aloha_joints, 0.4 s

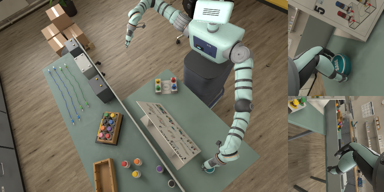R joints 142 117 -109 120 -114 79 153, 459 -421 261, 20 -37 -91, 88 48 0, 25, tips 12 13 104, 13 65 105, 5 37 62. L joints 61 50 -7 43 77 -75 -20, 683 496 20, 7 20 -98, -93 36 0, 44, tips 13 0 105, 13 -76 106, 5 -37 57. Torso joints 191. Base. Camera 844 406 1092, -18 -45 -88, -72 67 -19
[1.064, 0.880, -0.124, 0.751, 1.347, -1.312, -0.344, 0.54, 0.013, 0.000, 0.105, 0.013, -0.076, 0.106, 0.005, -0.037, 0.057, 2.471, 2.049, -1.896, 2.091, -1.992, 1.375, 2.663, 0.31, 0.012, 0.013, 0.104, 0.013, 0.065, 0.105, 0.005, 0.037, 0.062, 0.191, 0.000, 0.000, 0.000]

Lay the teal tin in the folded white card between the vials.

[1.097, 0.941, -0.107, 0.912, 1.437, -1.524, -0.200, 0.35, 0.014, -0.014, 0.105, 0.013, -0.064, 0.106, 0.005, -0.037, 0.055, 2.471, 2.049, -1.896, 2.092, -1.993, 1.375, 2.662, 0.31, 0.012, 0.013, 0.104, 0.013, 0.065, 0.105, 0.005, 0.037, 0.061, 0.191, 0.000, 0.000, 0.000]
